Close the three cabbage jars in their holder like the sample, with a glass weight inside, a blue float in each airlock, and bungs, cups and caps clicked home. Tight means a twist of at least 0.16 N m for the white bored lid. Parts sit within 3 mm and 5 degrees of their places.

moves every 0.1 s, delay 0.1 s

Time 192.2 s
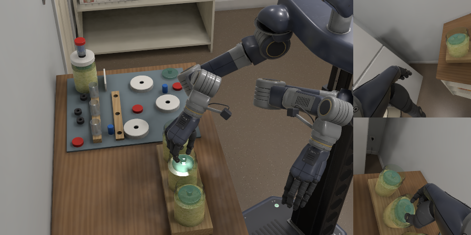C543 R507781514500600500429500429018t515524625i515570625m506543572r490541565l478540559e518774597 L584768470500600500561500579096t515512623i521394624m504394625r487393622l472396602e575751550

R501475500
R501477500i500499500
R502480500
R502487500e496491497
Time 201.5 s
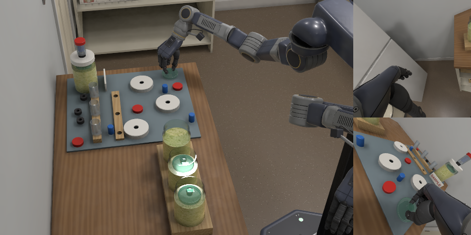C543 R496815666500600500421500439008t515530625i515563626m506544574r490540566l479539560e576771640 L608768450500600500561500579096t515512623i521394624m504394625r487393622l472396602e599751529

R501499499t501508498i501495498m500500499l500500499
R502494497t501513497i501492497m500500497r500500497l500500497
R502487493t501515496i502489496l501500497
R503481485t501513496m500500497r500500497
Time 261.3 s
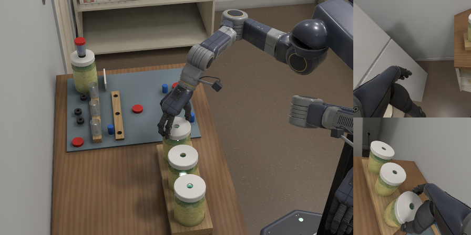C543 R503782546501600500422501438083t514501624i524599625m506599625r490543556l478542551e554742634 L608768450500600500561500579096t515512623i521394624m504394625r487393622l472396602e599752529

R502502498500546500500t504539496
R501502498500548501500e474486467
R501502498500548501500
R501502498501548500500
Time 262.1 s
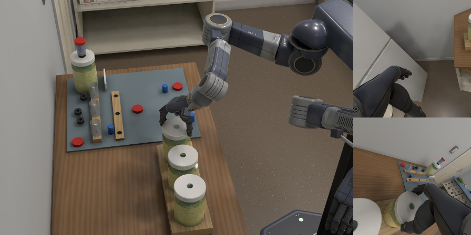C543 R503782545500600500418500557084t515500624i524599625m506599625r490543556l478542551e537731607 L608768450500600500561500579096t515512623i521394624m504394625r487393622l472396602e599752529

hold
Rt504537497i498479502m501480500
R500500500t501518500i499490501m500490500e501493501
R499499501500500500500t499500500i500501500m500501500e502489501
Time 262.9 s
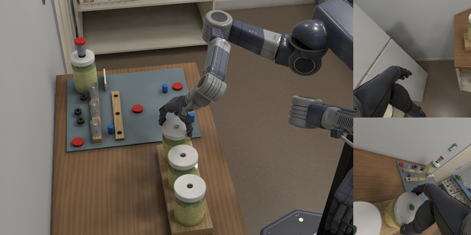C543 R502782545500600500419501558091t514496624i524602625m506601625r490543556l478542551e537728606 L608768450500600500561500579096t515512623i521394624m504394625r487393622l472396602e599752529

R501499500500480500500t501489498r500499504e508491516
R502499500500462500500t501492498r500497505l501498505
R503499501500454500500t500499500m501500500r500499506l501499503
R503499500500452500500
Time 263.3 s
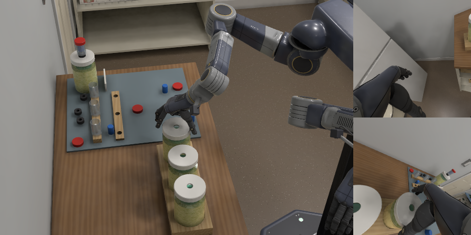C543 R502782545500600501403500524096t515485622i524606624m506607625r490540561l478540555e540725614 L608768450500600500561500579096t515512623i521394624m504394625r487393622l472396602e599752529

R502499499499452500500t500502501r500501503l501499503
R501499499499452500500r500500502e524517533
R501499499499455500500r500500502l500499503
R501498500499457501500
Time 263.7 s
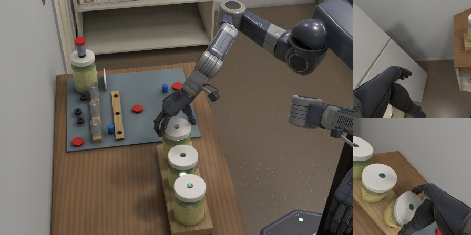C543 R503783545501600501411501454096t515487623i524606624m507606625r490540565l479539558e551731631 L608768450500600500561500579096t515512623i521394624m504394625r487393622l472396602e599752529

R502498500499458501500
R501499500499459500500
R501499500500458500500e493520492
R501499499500455500500
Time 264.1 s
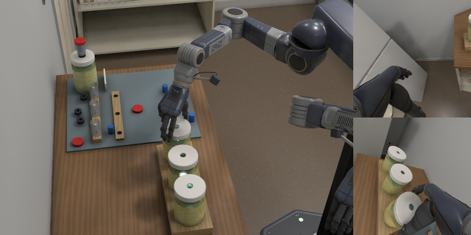C543 R503782545500600500456501410096t515487623i524606624m507606625r490540566l478539559e554741634 L608768450500600500561500579096t515512623i521394624m504394625r487393622l472396602e599752529

R501499499500453500500
R502500500500452500500e477505470
R502499500499461500500
R502498499499480501500
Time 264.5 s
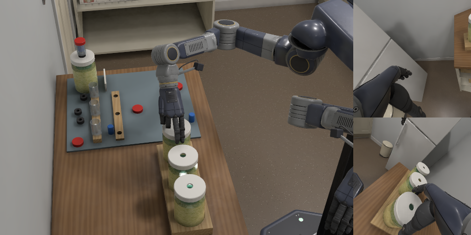C543 R503782545500600500523500403096t515487623i524606624m507606625r490540566l478539559e546746625 L608768450500600500561500579096t515512623i521394624m504394625r487393622l472396602e598752529

R502499500
hold
R501499500501500500500
R501500499
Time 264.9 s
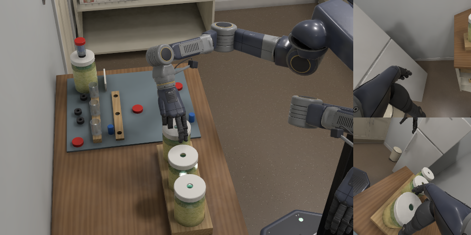C543 R503782545500600499533499406096t515487623i524606624m507606625r490540566l478539559e544747622 L608768450500600500561500579096t515512623i521394624m504394625r487393622l472396602e599752529

hold
hold
Rt500503501i500494501m500497500
Rt500505501i500491501m500495500
Ri500492501m500495500
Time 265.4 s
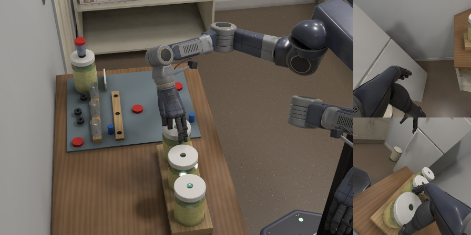C543 R503782545500600500533500406096t515488623i524604625m507606625r490540566l478539559e544746621 L608768450500600500561500579096t515512623i521394624m504394625r487393622l472396602e599752529

Rt500506501i500494500m500495500
Rt499506500i500497500m500495500
Rt500502500i500499500m500495500
Rm500495500
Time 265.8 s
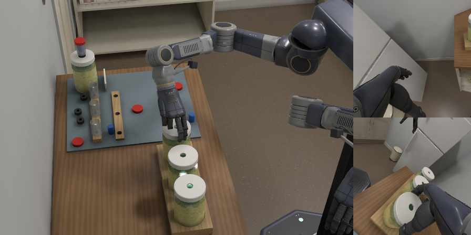C543 R503782545500600500533500406089t515494624i524597625m507599625r490540566l478539559e544746621 L608768450500600500561500579096t515512623i521394624m504394625r487393622l472396602e599752529

Rt500509501i500494501m500497500
Rt500531501i499484501m500487500r500500498l501501499
Rt502550496i498475500m499478498r500500497l501500497
R502499500500502500500t503557492i498470500m499473497l501500497
R502500500500518500500t504556491i498470499m500473496r500500497l501500497
R501501500500537500500r500500497e518499525
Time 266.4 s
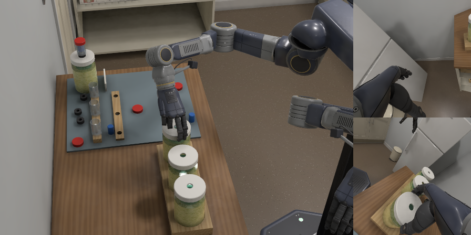C543 R503782545500600500532500405084t514497624i524596625m506596625r490540563l479539557e544746621 L608768450500600500561500579096t515512623i521394624m504394625r487393622l472396602e599752529

R501501500500546500500l500500498
R502502500500547501500i497469499r500500497l500500498e520486525
R502502499500545501500
R501502499500543500500r500501497l500501498
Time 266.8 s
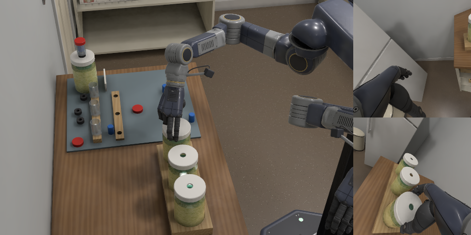C543 R503783545500600500470500404083t514498624i524596625m506596625r490540560l479539554e552744633 L609768450500600500561500579096t515512623i521394624m504394625r487393622l472396602e599752529

R501503499500541500500e500484501
R502503499500541500500
R501504499500542500500t505556491r499501499l500501499
R501504499501545500500e480485477
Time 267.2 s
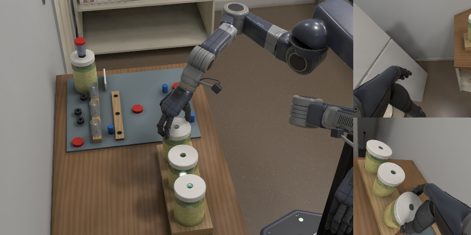C543 R503783545500600500419500441083t514498624i524596625m506596625r490541557l479540552e553735634 L609768450500600500561500579096t515512623i521394624m504394625r487393622l472396602e599752529

R501505499501547500500e475485468
R501505499501548500500t506556491r500501499l500501499e473490462
R501505500501543500500e476495461
R501505500501531500500
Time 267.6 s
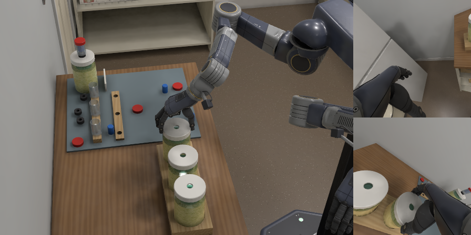C543 R503783545500600499400500506083t513498624i524595625m506596625r490542557l478541551e544729622 L609768450500600500561500579096t515512623i521394624m504394625r487393622l472396602e599752529

R501505500501521499500
R501505501501518499500t511555491r500501500
R501505501501517499500
R501505501501517499500e493498483
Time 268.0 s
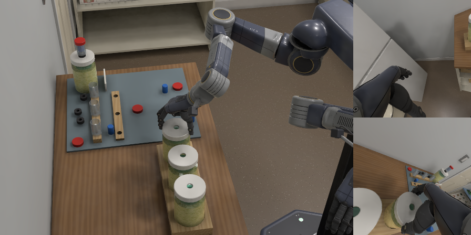C543 R502783545499600499409500541083t512498624i525595625m507596625r490543556l478542551e539729612 L609768450500600500561500579096t515512623i521394624m504394625r487393622l472396602e599752529

R502505500501515499500e494495483
Re497496491
R502505500501503499500
R502505501t510556491
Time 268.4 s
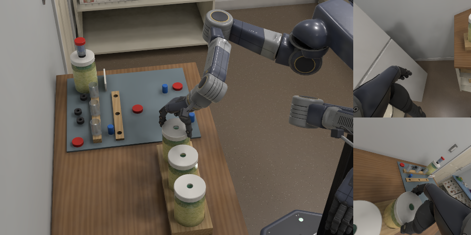C543 R502783545499600499418500557083t513498624i525596625m507596625r490543556l478542551e537727607 L609768450500600500561500579096t515512623i521394624m504394625r487393622l472396602e599752529

hold
R501504501t506535499i497481501m499483499
R501500500t501506501i499497501m500497501e499496496
R502498500t499499500i500501500m500501500e500492497
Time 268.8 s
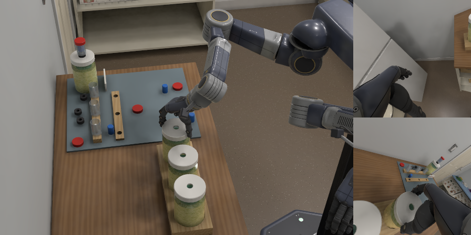C543 R502783545500600499418500557084t514497624i525596625m507596625r490543556l478542551e537727607 L609768450500600500561500579096t515512623i521394624m504394625r487393622l472396602e599752529

R502498501t500498500i500502500m500502500
Rt500498500i500503500m500503500
R502498500t500496500i500507500m500506500r500499501l500499501
R501498500500494500500t501494499i499507499m500508500r500500503
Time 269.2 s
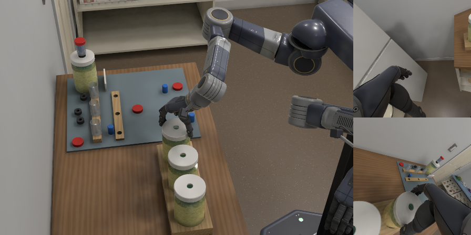C543 R503783545500600500419500558091t513493624i525600625m507600625r490543556l478542551e537725606 L608768450500600500561500579096t515512623i521394624m504394625r487393622l472396602e599752529

R501499499500478500500m499506500r500498506l501498505
R501500500500464500500r500499503l501499504e515498533
R502500501500459500500t501499500r500497504l501499506
R502498500500465501500r500498504
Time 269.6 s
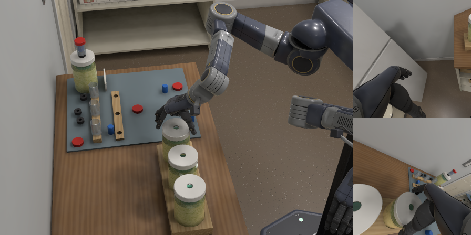C543 R502783545501600500403501524096t514488623i524606624m506607625r490541561l479540555e541725614 L608768450500600500561500579096t515512623i521394624m504394625r487393622l472396602e599752529

R502498499499481501500l500499504
Rl500500502
R501500499500500500500r500501501
Rr500501501
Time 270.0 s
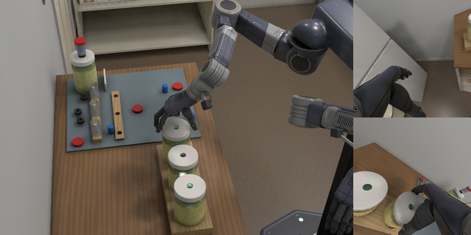C543 R503783545500600500400500499096t515488623i524606624m506607625r490539565l479539560e545726623 L608768450500600500561500579096t515512623i521394624m504394625r487393622l472396602e599752529

Rt500505501i499492501m500495500
hold
Rt500505501i500493501m500495500
Rt500506500i501500500m500495500
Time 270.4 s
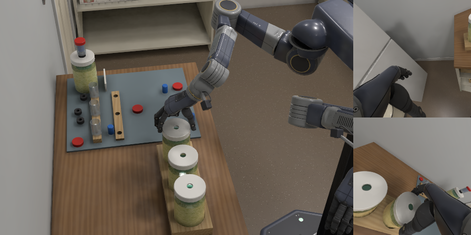C543 R502783545500600500400500499093t515493624i524599625m506602625r490540566l479539560e545726623 L608768450500600500561500579096t515512623i521394624m504394625r487393622l472396602e599752529

Rt500506500i500501500m500495500
Rt500501500m500495500
Rt500505501i499497501m500498500
Rt501527501i499486502m500488500r500500498l500500498
Rt502547496i499477502m500478499r500500497
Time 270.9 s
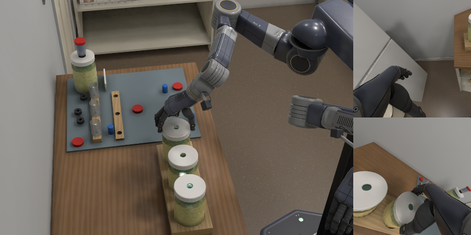C543 R502783545500600500400500500088t515496624i524600625m506598625r490540566l479539560e545726623 L608768450500600500561500579096t515512623i521394624m504394625r487393622l472396602e599752529

Rt503556491i499472501m500473497r500500497l501500497
Rr500500497
R501501500t503555490i498472500m499473496r500500497l501501498
R501502500500501500500r500500497l501500498
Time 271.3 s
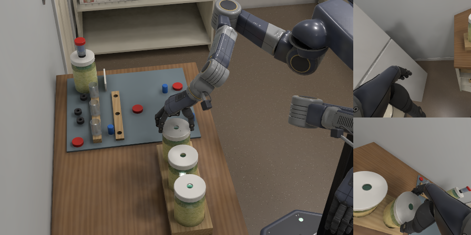C543 R503783545500600500400500500084t515499625i524598626m506597625r490540562l479539557e545726623 L608768450500600500561500579096t515512623i521394624m504394625r487393622l472396602e599752529

R501503500500504500500r500500497l500500498e498498497
R501505500500509500500e495497492
R501505500500518500500t506554490r500501497l500500498
R501505501501524500500
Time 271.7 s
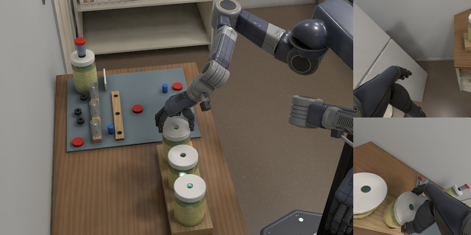C543 R503783545500600499400500505083t511499624i524597625m507598625r490540559l479540554e544725621 L609768450500600500561500579096t515512623i521394624m504394625r487393622l472396602e599752529

R501506500501522500500t511554491m499471497l500501498
R501506500500519499500
R502505501500518499500t512555491m498472497r499501499l500501499e492501483
R501506501500518500500e493500484
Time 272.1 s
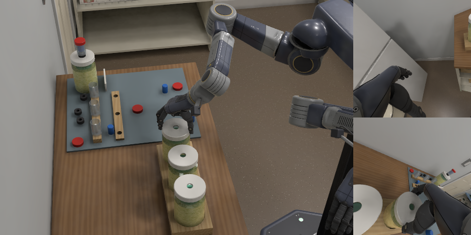C543 R502783545500600500406500535083t511499624i525597626m507597625r490541557l478541552e540726613 L609768450500600500561500579096t515512623i521394624m504394625r487393622l472396602e599752529

R501506501501517500500
R501506501501515499500t510555490r500502499l500501499
R501506500
hold
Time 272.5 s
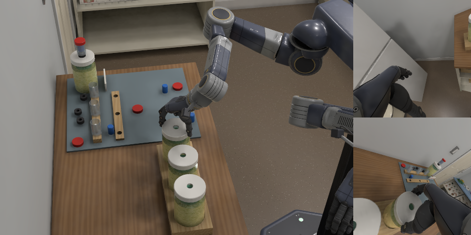C543 R502783545500600500417500556084t513499624i524597625m506597625r490542556l478541551e537726607 L609768450500600500561500579096t515512623i521394624m504394625r487393622l472396602e599752529

R502506500500502500500
hold
Rt512555490i497472500
R501505500t507534499i498483502m499483500
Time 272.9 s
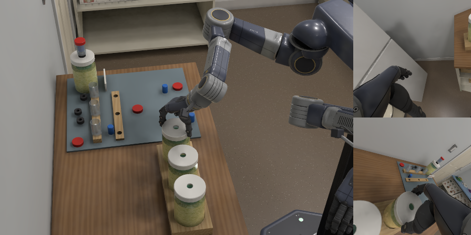C543 R502783545499600500418500557083t513499624i524597625m507597625r490543555l478542551e537726606 L609768450500600500561500579096t515512623i521394624m504394625r487393622l472396602e599752529

R501503500t501506501i500497501m500497501
R501500500t498499500i501501500m500501500
R501499500t499498500i501502500m500502500
R502497500t499498500i500503500m500504500
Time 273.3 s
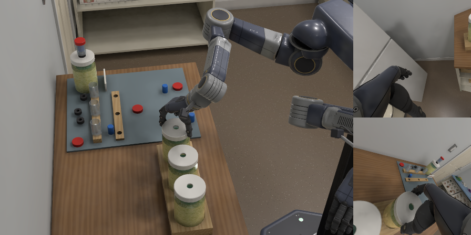C543 R502783545500600500418500558087t513496624i524598625m507598625r490543555l478542551e537726606 L608768450500600500561500579096t515512623i521394624m504394625r487393622l472396602e599752529

R502495500t500496500i500506499m500506500r500499501l500499501
R502491500t502492499m500506500r500499502
R502484500t502494499r500498506l501498505
R501478500i499502500r500499504l501499503e500498500
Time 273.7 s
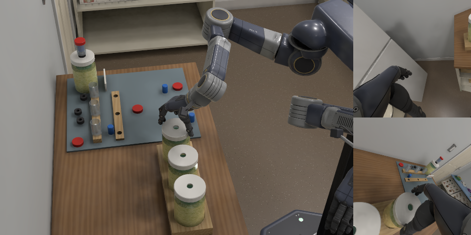C543 R502781545500600500419500558096t513491624i524604625m507605625r490542556l478541552e537725606 L608768450500600500561500579096t515512623i521394624m504394625r487393622l472396602e599752529

R501477500r500498506l501499506e499502499
R502482500t501500500r500499505
R502490499l500499504
Rr500500502
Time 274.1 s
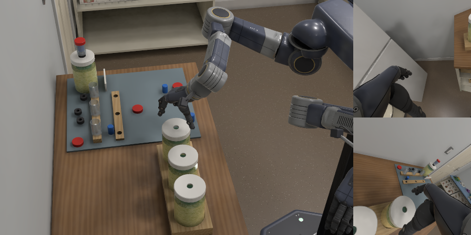C543 R502772545500600500419500558096t515487623i523605625m507606625r490540564l479539558e537724606 L608768450500600500561500579096t515512623i521394624m504394625r487393622l472396602e599752529

hold
R501500500r500500501
hold
hold
Re498508499
